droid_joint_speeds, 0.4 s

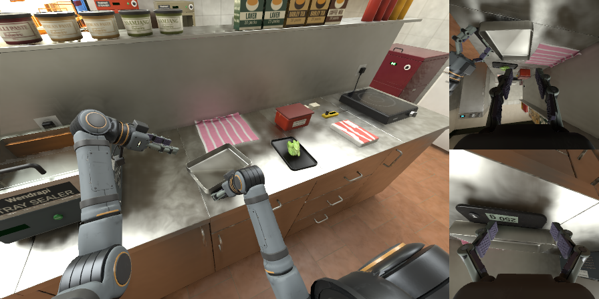R joints -2 -3 124 1 -89 -18, 505 -192 892, 54 7 -84, -27 96 -9, 100. L joints 46 -12 78 36 -101 -53, 629 -31 1063, 19 -72 -67, 96 26 0, 46. Torso joints 716. Camera 132 -32 1457, 69 -29 -67, -38 -92 0

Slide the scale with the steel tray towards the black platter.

[0.01, 0.28, -0.11, 0.21, 0.11, 0.17, 0.05, 0.01, 0.00, -0.01, -0.01, 0.01, 0.00, 0.57, 0.000]
